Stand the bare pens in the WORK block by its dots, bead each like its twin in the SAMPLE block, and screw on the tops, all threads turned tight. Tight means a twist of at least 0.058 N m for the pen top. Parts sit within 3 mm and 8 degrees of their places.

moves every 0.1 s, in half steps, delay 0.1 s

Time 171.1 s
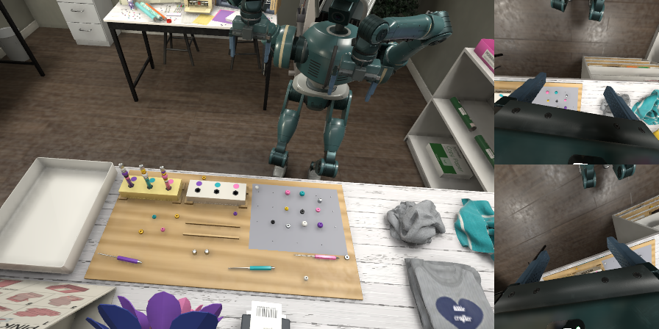C551 R505631479500600500597500475110e489601549 L587639439500600500597500475110e651598475

hold
R500496500 L500496500
R500486500e500486500 L500486500e500486500
R500474500e500472500 L500474500e500472500
R500460500e500460500 L500460500e500460500
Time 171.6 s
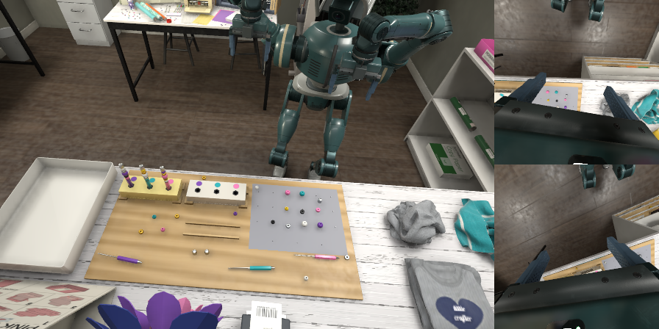C551 R505628479500600500597500475110e489598549 L587636439500600500597500475110e651596476

R500452500e502456499 L500452500e498458501
R500448500e503454498 L500448500e497456502
R500454500e502458499 L500454500e498458501
R500458500e500458500 L500458500e500458500
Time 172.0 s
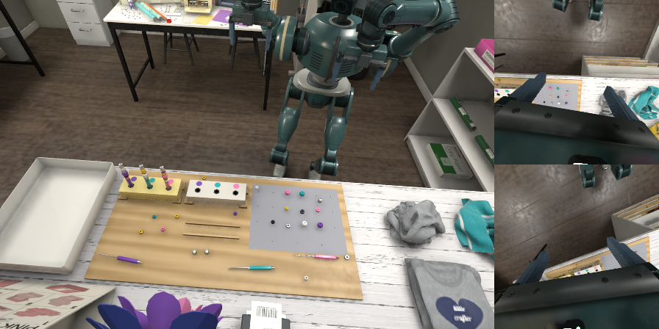C551 R505617480500600500597500475110e490589548 L587626439500600500597500475110e651586476

R500460500e500458500 L500460500e500458500
R500460500e500458500 L500460500e500460500
R500458500e500458500 L500458500e500460500
R500458500e500458500 L500458500e500458500
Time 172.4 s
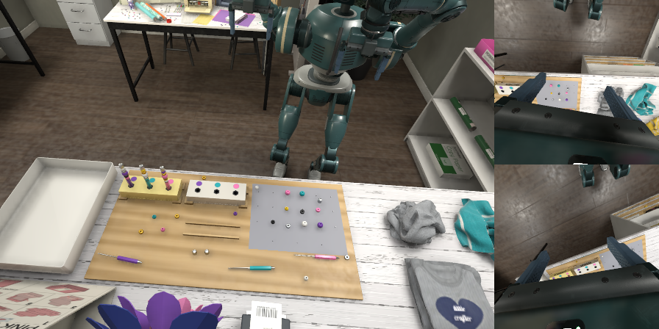C551 R505610479500600500597500475110e490582548 L587618439500600500597500475110e651580476

R500460500e498460501 L500460500e502458499
R500460500e498458501 L500460500e502458499
R500460500e498458501 L500460500e502458499
R500458500e500456500 L500458500e500456500
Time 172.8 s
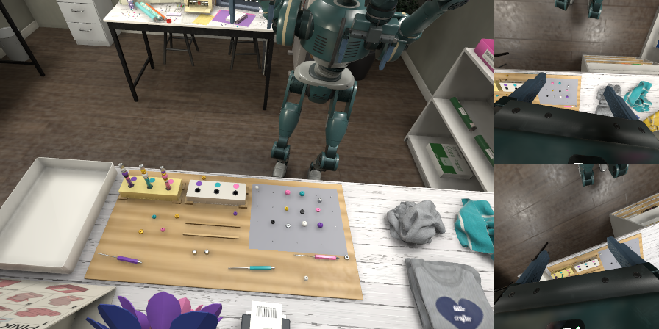C551 R505600479500600500597500475110e490571548 L587608439500600500597500475110e651569476

R500462500e498458501 L500462500e502458499
R500472500e497464502 L500472500e503460498
R500486500e497480502 L500486500e502478499
hold
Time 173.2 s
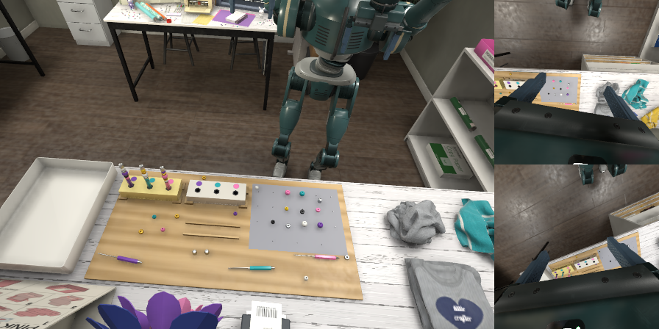C551 R505594480500600500597500475110e489564549 L587602439500600500597500475110e651561475

hold
hold
hold
hold
B502498501
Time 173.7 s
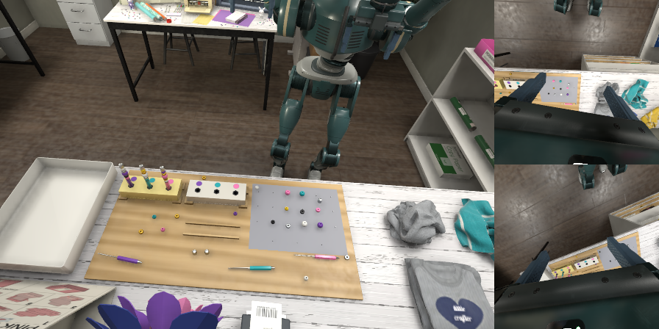C551 R505594480500600500597500475110e489564549 L587602439500600500597500475110e651561475

B506494502
B510490503
B514487503
B517484504
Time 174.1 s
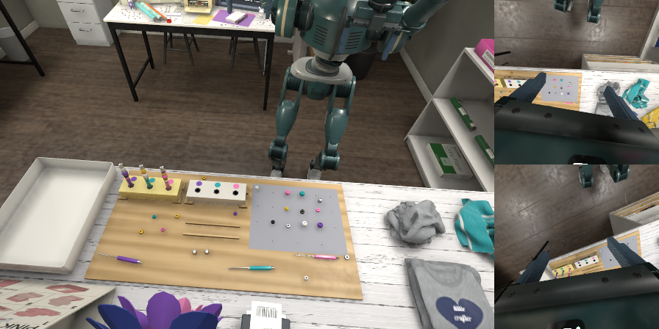C551 R501594476500600500597500476110e485564545 L583602437500600500597500476110e647561473

B521480506
B523477507
B527474508
B529472508
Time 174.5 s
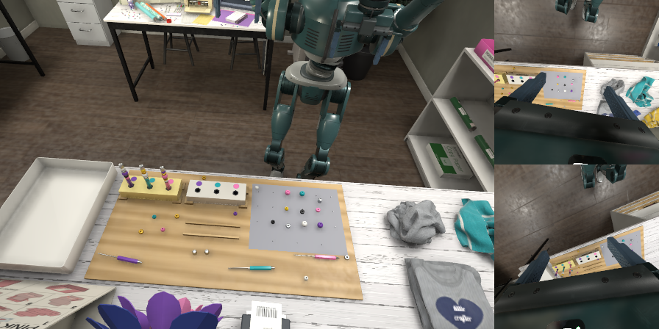C551 R491594467500600500597500478110e474564536 L574602429500600500598500478110e637561467

B532469509
B534467510
B537465510
B538464510
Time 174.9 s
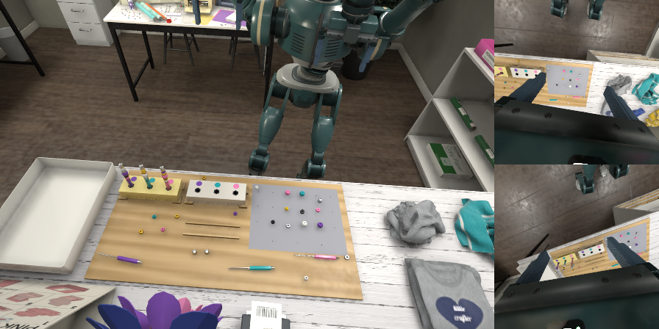C551 R477594454500600500598500480110e457564522 L560602418500600500598500481110e623561457

B540462511
B541461512
B541461512
B542461512
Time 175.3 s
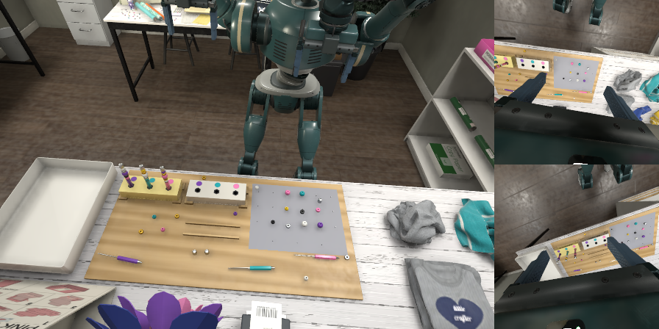C551 R460594437500600500599500484110e438564504 L545602404500600500599500484110e606561446

B541461512
B541460511
B541461511
B540462511
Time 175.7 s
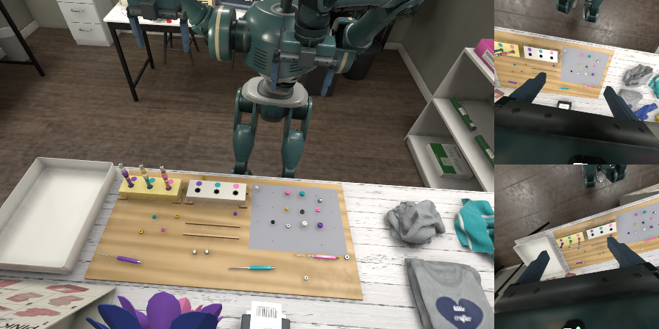C551 R444594419500600500599500487110e420564486 L529602389500600500599500487110e589561433

B538464511
B536465510
B534468509
B532469509
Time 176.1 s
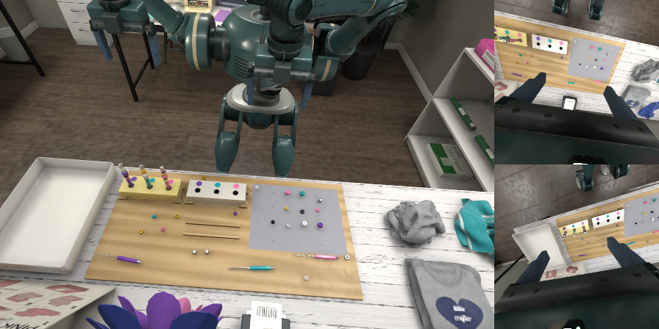C551 R430594403500600500600500490110e404564469 L516602376500600500600500490110e575561421

B529472509
B527474508
B524478507
B520481505
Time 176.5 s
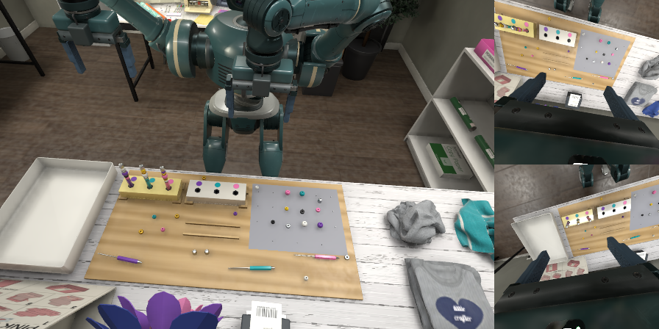C551 R420594390500600500600500492110e392564455 L507602365500600500600500493110e564561412

B516484504
B513487504
B509491503
B506494502
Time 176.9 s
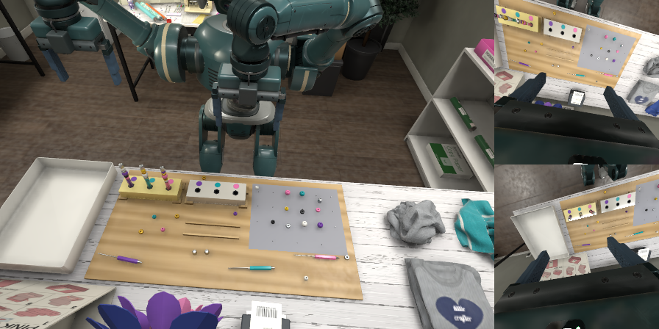C551 R415594384500600500600500494110e387564450 L502602360500600500600500494110e560561408

hold
hold
hold
hold
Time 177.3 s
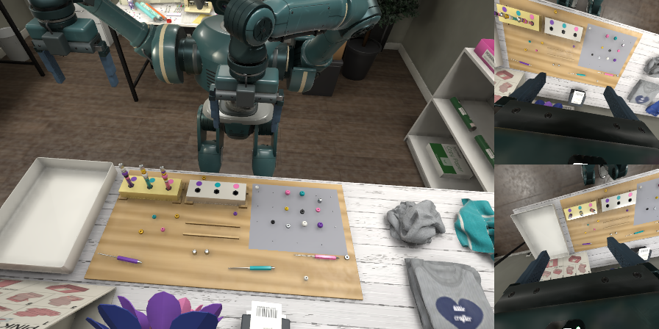C551 R414594383500600500600500494110e386564448 L502602359500600500600500494110e558561407

hold
hold
E508510
E526534
E546561
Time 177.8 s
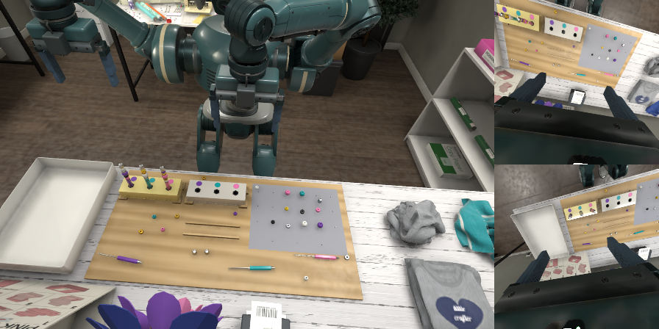C551 R414594383500600500600500494110e386564448 L502602359500600500600500494110e558561407

E557576
E551568
hold
hold
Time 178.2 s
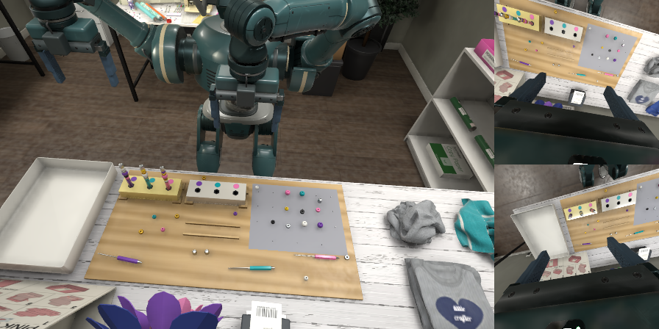C551 R414594383500600500600500494110e386564448 L502602359500600500600500494110e558561407

hold
hold
hold
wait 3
R496500500500502500500
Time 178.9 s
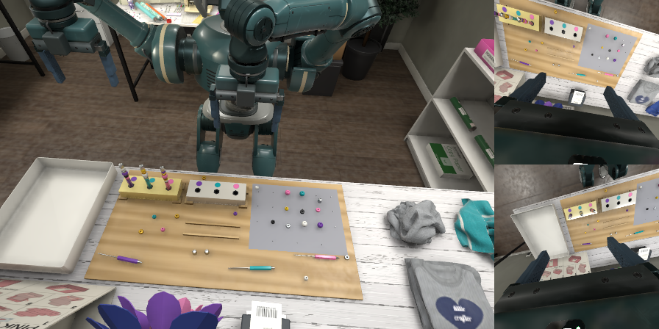C551 R414594383500600500600500494110e386564448 L502602359500600500600500494110e558561407

R488502503498508500500
R478506503498514498500
R468508506498520498500
R458512509496526498500e484510527
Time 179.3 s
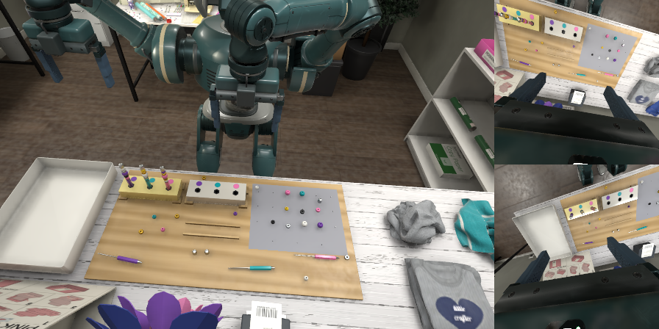C551 R411594384501600499599499487110e384565450 L502602359500600500600500494110e558561407

R451516511494530498500e480512535
R443520514494536496500e476518538
R437526514496540492500e472524538
R435534516496544492500e470532540
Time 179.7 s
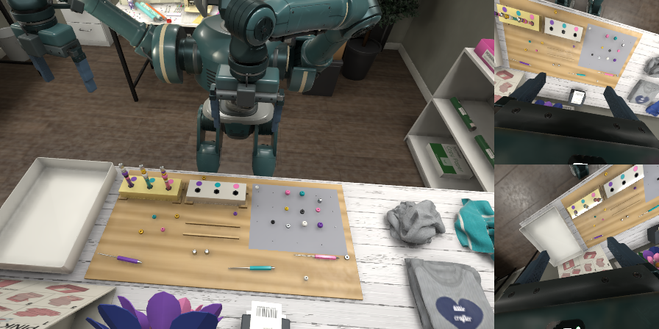C551 R400598386503600495593496463110e380568456 L502602359500600500600500494110e558561407

R433542520497548490500e469538542
R435552522497550488500e467544542
R439562520499552486500e464550540
R445572519501552484500e464560536
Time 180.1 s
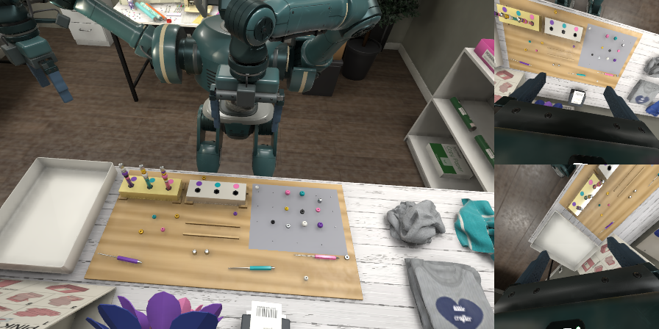C551 R386608390508599490574487434110e373576465 L502602359500600500600500494110e558561407

R455578517501550482500e466568532
R467584512503550480500e466576526
R478586505505546478500e467582516
R492584499508542475500e470586504
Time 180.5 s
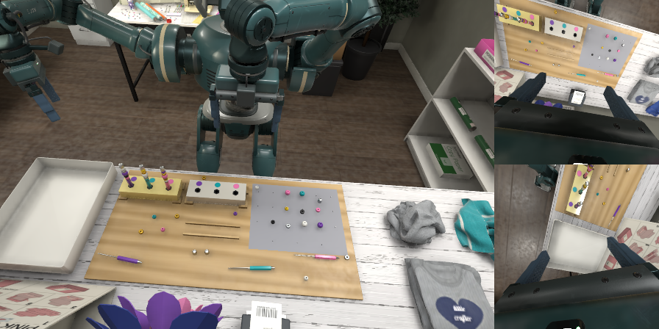C551 R377625393519597487542480411110e366590472 L502602359500600500600500494110e558561407

R505580492510538475500e475588490
R519572483513534477500e479590477
R530560474513528479500e484584463
R542550465513522483500
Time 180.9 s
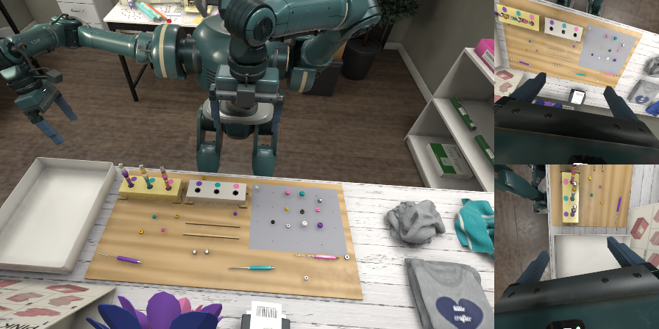C551 R379640391532594487513482403110e360609471 L502602359500600500600500494110e558561407

R552544459513516487500e496568438
R559532454513512491500e501564424
R565522452514510495500e507544419
R569512450514508501500e513524415
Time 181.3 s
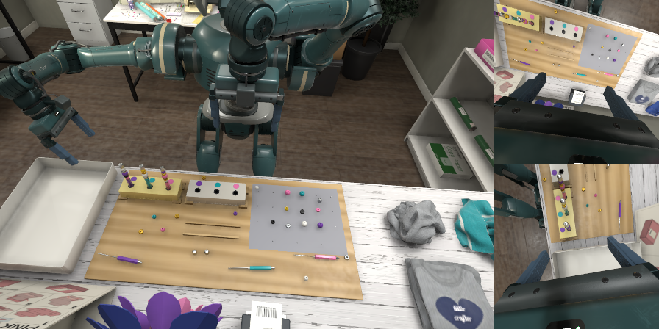C551 R390649382539592493501492400110e359624458 L502602359500600500600500494110e559560407

R571504451512508505500e517510417
R569498454509506509500e521498419
R565494456507506514500e525490420
R559494456507506518500e529482422
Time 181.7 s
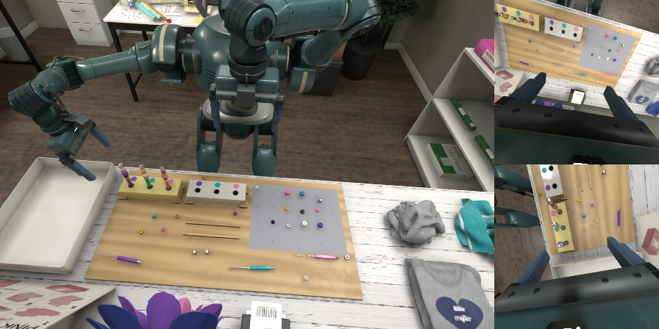C551 R407650370533594499495501400110e364626436 L502602359500600500600500494110e558561407

R553494455505506520500e530474430
R541496455503506520500e530468436
R529498458501508520500e531470448
R518502461501508520500e527470456 Le502496500
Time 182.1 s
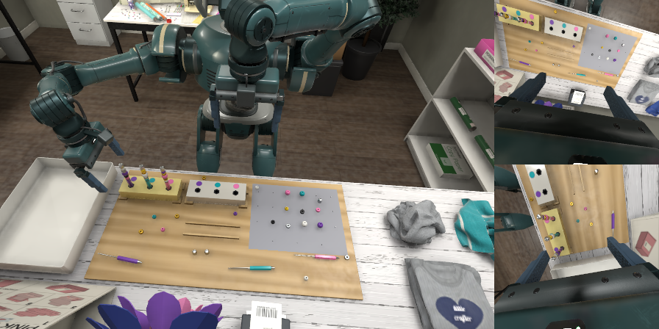C551 R415649362521598502491503400110e369622425 L502602359500600500600500494110e558561407

R510504465499508518500e524470466
R504504470499506516500e520472475
R500502472499506516500e519476479
R497500478499504514500e517480481
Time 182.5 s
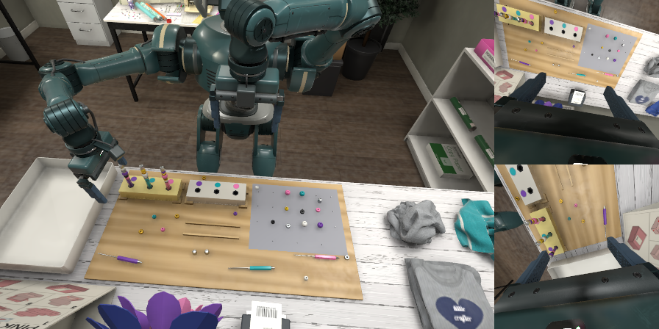C551 R417649354506600501484502401110e376614415 L502602359500600500600500494110e558561407

R497500482499504510500e511482489
R497500488498504506500
R498500492498502504500
hold
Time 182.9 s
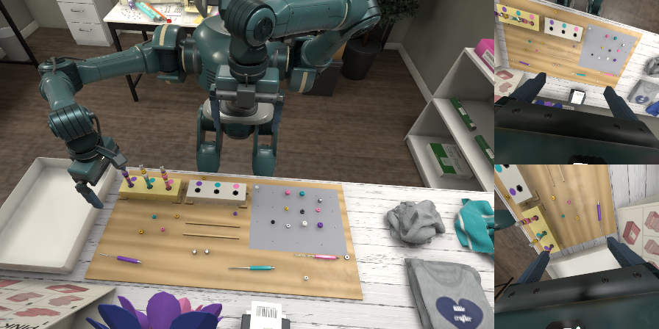C551 R417649352501600500482500402110e377612414 L502602359500600500600500494110e558562407

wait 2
L502502500
L506508496502494500500
L513520491502486500500e515514483
L521534485504476500500e528528470
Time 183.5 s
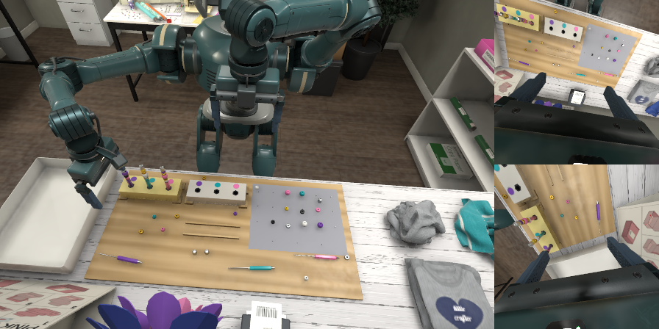C551 R417649351500600500482500402110e378612413 L502603359500600500600500497110e560563406

L531546478506466502500e538542464
L538556474506458502500e546552461
L546566473506450500500e554564459
L554574471504442500500e560574460
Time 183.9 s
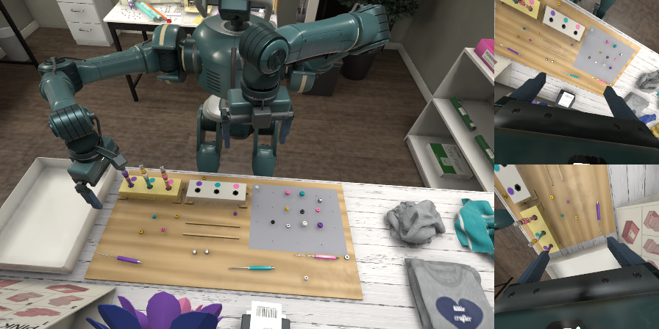C551 R417649351500600500482500402110e378611413 L509613354499600504597500523110e569573397

L562580468504436500500e564584466
L568584468502432498500e566590474
L572584471502428498500e567592482
L573580475500426498500e562586492
